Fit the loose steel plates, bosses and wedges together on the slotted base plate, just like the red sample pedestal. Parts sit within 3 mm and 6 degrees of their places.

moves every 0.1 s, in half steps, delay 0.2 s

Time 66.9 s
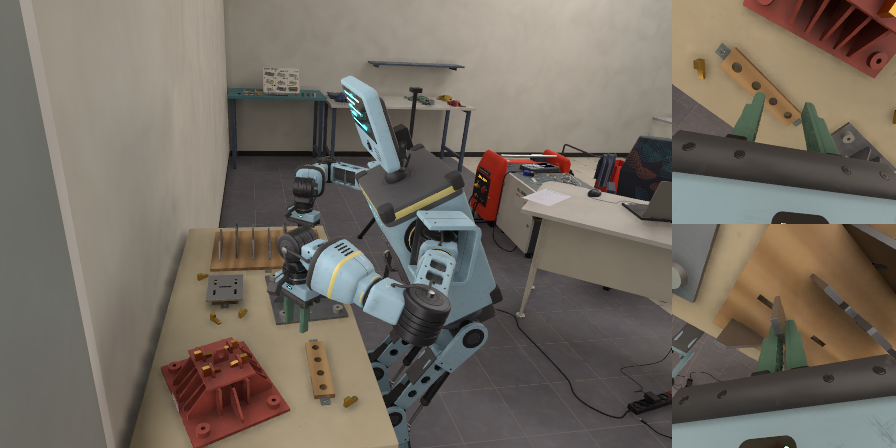C523 R481690642500600501414500551006e499640719 L486668490500600500430500571044e550631451

R536498401498544500500e432512404
R538500403500544500500e438512395
R540500404500544500500e447510391
R542500404500544500500e456508386
R541500408500544500500e467510388
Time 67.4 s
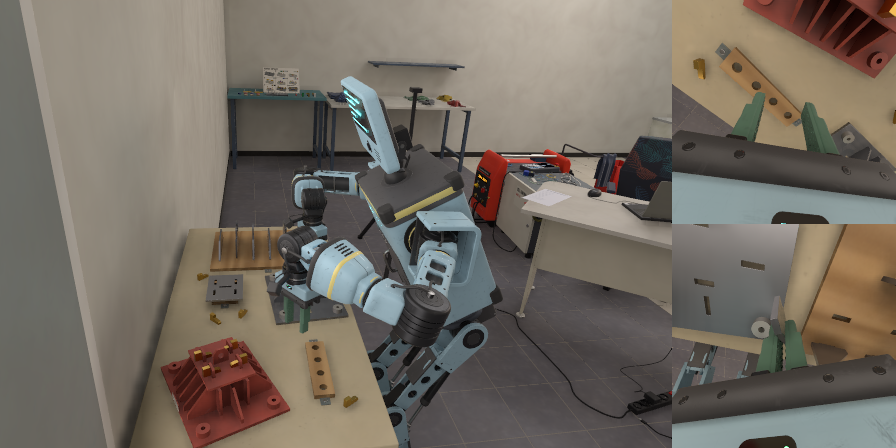C523 R492690612501600501445500584006e476644686 L486668490500600500430500571044e550631451

R535504421500540500500e479508405
R528508438498532502500
R517520460498518502500
R510530479
R503522492
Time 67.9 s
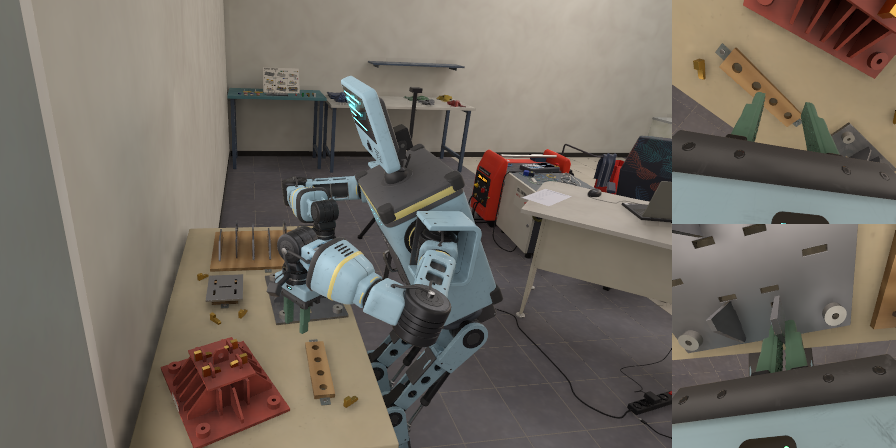C523 R500692593500600500473500596006e471646665 L486669490500600500430500571044e550631451

R500506498500500500500
hold
hold
R500508500
R502518500498500498500
R500520500
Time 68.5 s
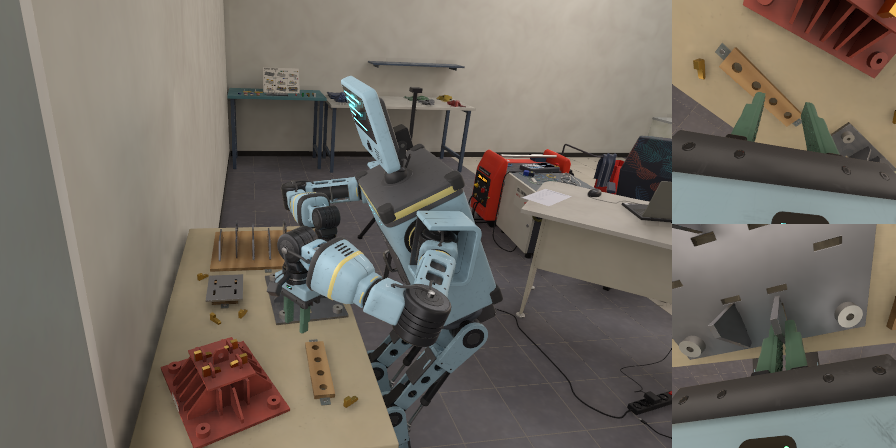C523 R501695591500600500474500597006e471649662 L486669490500600500430500571044e550631451

R500516500
R500510500
hold
hold
R500504500500502500515
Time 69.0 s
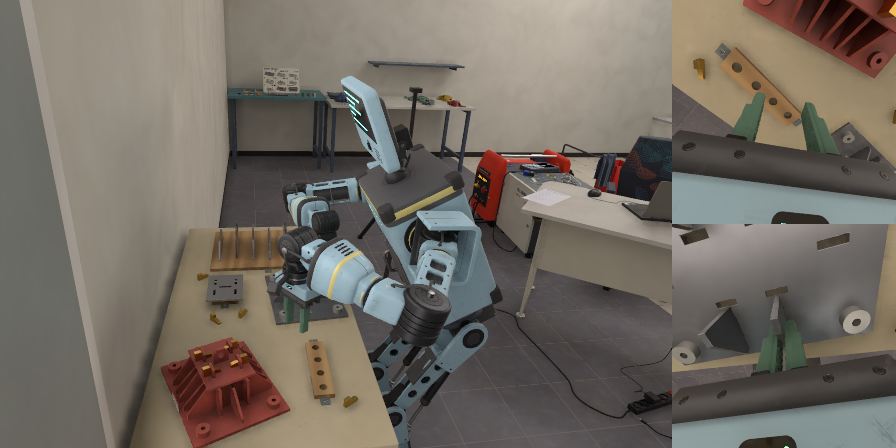C523 R501699591501600499474501597006e471652663 L486668490500600500430500571044e550631451

R500504500500502500513
hold
hold
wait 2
R500468500
R499438504500498500500
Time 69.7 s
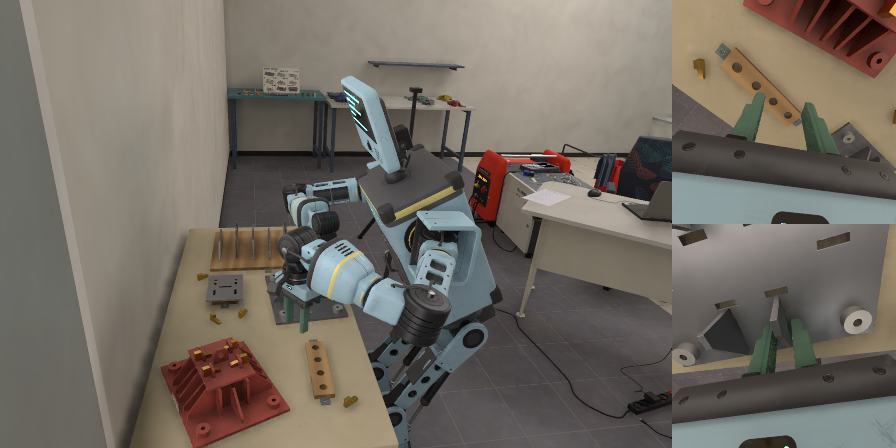C523 R501700591501600499475501597019e471652663 L486669490500600500430500571044e550631451

R493430515500490500500
R482438531500482500500e496440536
R469454557500466498500e505438572
R457470580500452498511e519462599
R451480589500446500500e529484607
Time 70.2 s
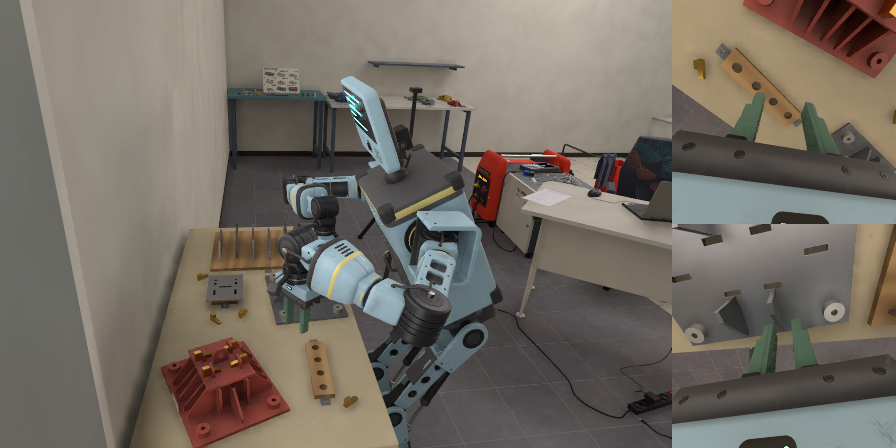C523 R499686595501600499468501595019e470642666 L486669490500600500430500571044e550631451

R451482591500444500500e538494604
R451480591500444500500e547494602
R451482591500446500500e552494595
R451484591500444502500e557496590
R451484591500444502500e559492578
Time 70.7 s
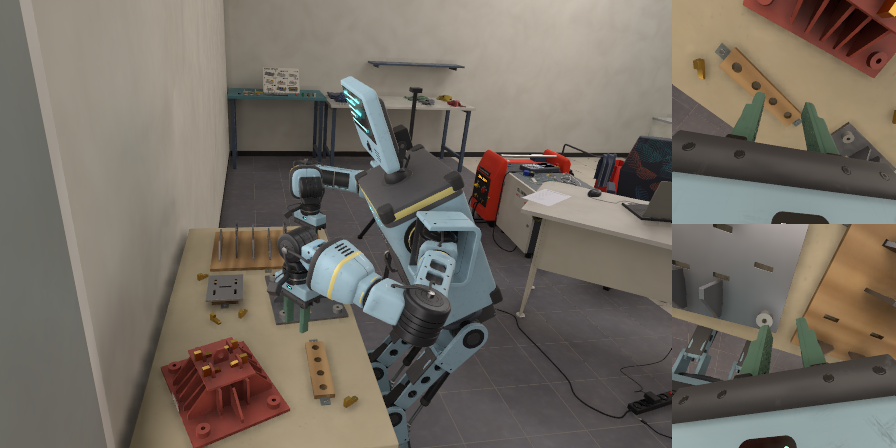C523 R486680618501600500427501568030e479636694 L486668490500600500430500571044e550631451

R454484585500442500500e555494565
R455484579500442502500
R455490581500448502500
R454492585502456502500
R457496578502458500500
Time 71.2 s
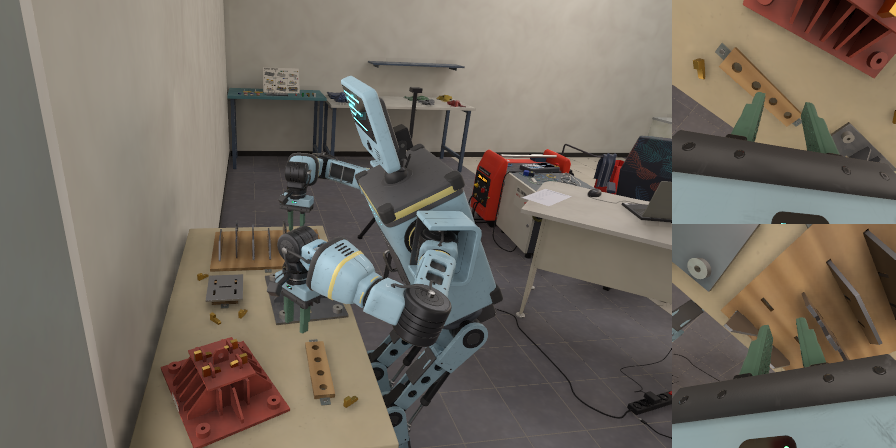C523 R473675642501600500402501521030e494635715 L486669490500600500430500571044e550631451

R464500565500460500500
R476506542500472500500
R487510524500486502500
hold
R498502502
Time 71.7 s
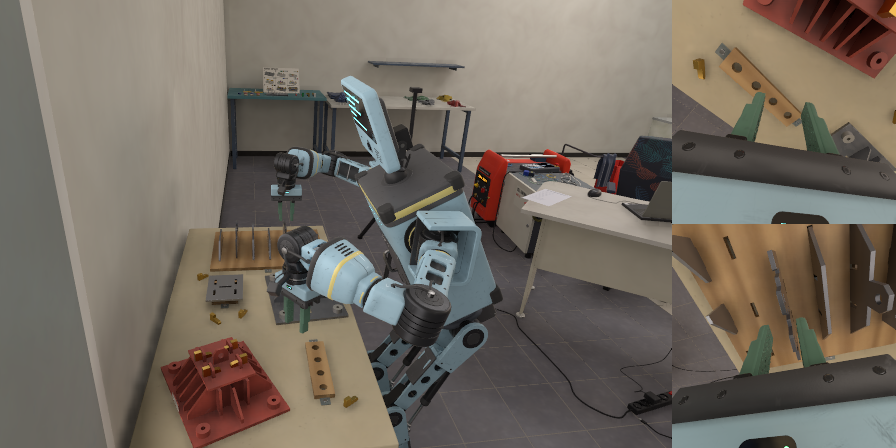C523 R463675661501600500401501485030e505635723 L486669491500600500430500571044e550631451

hold
R500500500
R500502500
R500518500502500498500
R498536500504502499500
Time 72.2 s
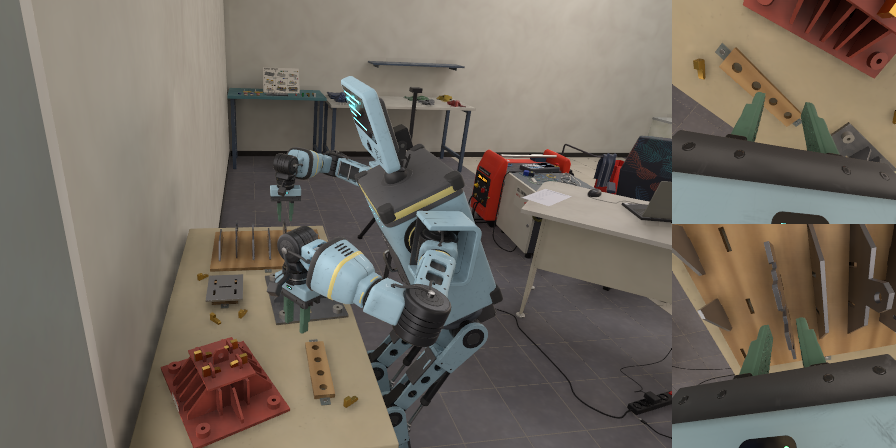C523 R462676662500600500401500483030e506636724 L486669490500600500430500571044e550631451

R498548500
R500554500
R500554500
R500548500e507506505
R500538500
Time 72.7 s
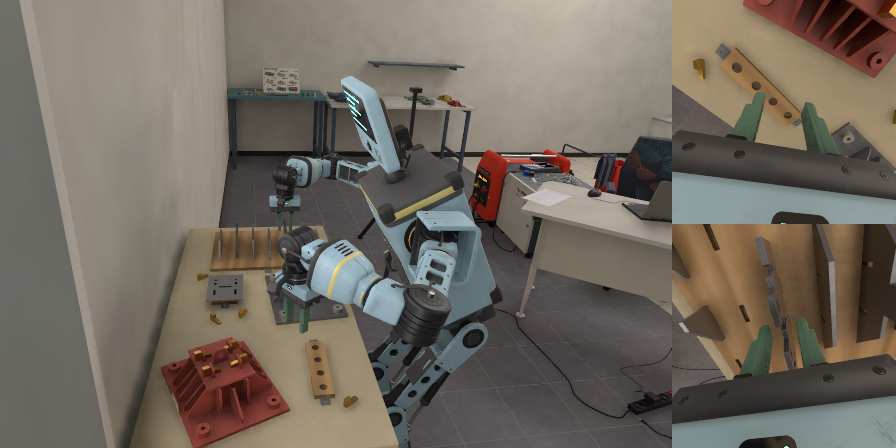C523 R462687662501600502401501484030e506639724 L486669490500600500430500571044e550631451

R500526502
R500514500
hold
R500500500
R500500500500500500470
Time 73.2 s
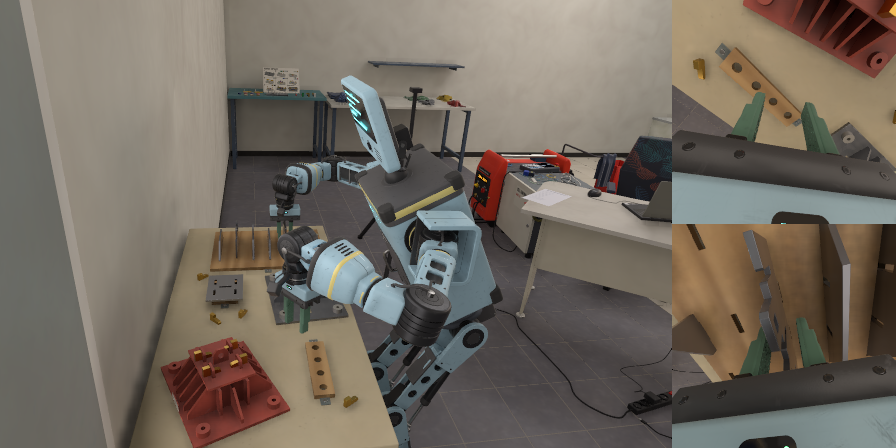C523 R462695662500600501401501484030e507640724 L486669490500600500430500571044e550631451

hold
hold
hold
hold
hold
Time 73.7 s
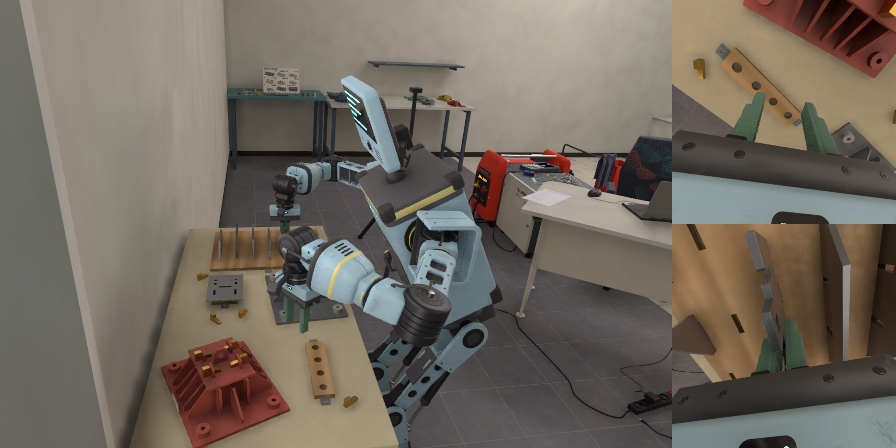C523 R462695662501600501401501483006e506640724 L486669490500600500430500571044e550631451

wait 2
R500478500
R500458498
R505452483
R513456464500498500500
R523466439500496500500
R529474420
